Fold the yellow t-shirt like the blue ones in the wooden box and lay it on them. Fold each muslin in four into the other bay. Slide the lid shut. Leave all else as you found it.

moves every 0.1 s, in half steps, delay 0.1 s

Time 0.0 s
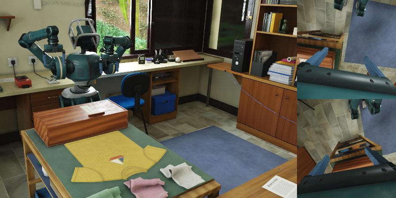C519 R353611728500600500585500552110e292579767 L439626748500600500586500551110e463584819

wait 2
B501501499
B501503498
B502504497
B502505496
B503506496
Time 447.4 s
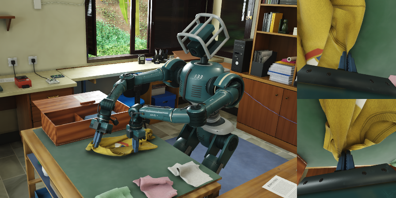C519 R443682579476591465582500443003e475620670 L492687583500600500557500418003e560624552

L502488501
L500488500
L500490500
hold
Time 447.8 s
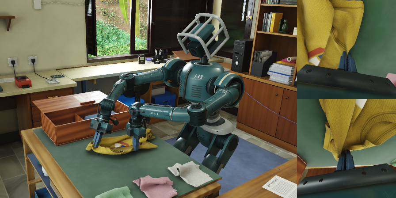C519 R443682579476591465582500443003e475620670 L492684584500600500557500418003e560622551

hold
hold
hold
R502486492 L506488505
R506470483499502502500 L514472512497500501500
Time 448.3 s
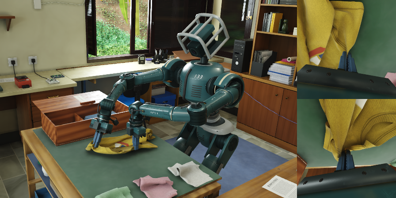C519 R443681579476591465582500442003e475619670 L493683584500600500557500418003e561622551

R513450475 L522454518496498504500
R517438471496502503500e505464480 L529440523497500505500
R521428468493504505500 L536428527496500507500
R525424468490504506500 L539422529494502508500
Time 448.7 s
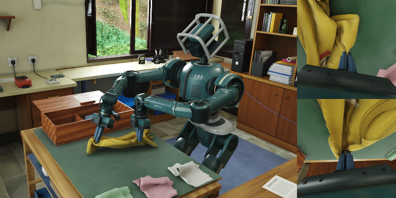C519 R446668573473589463580500440003e476612666 L499670589495600497558500418003e564616548

R531422471488504510500 L544420529494506508500e517454484
R533424474485504512500 L548420529494510508500e518450487
R533426479482504513500 L547420526493512510500
R532426480481504515500 L545420527493514510500
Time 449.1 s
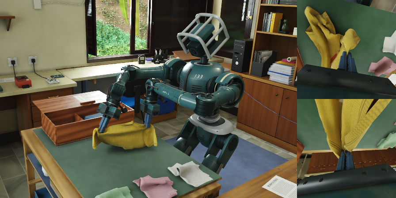C519 R454652567465582455579500438003e476604667 L508653594486599492552500415003e568606545

R532424480480504517500 L542420523493514510500
R533422479480504517500 L540418518495516511500
R529418479481502515500 L535414511495516511500
R528416476481500515500e509462500 L532412507495516511500
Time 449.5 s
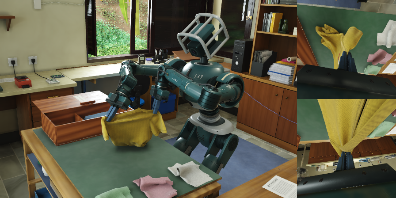C519 R462635563456571446578500437003e477598667 L516635597475596488543500410003e572597543

R527412478481500515500e512458495 L530410502496518512500e532450494
R527408478481500515500e514462494 L531408496496520512500e549436491
R526406475481498515500e515466492 L534406490496520512500e557442489
R526406475481498515500e516466490 L536406487498520513500e556460490
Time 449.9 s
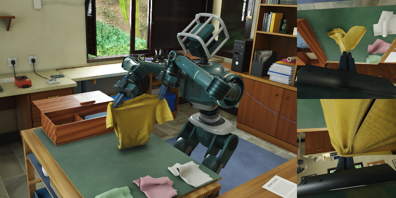C519 R468618559451561438579500438003e479591667 L522618596465593488533499405003e578588542

R523408471483496516500e519470485 L533410483498522513500
R522412466484496514500e523470480 L531412478498522513500
R519412463482498513500e528470476 L532410471498520513500
R522408457483498512500e532472471 L534408468498520513500e560482492
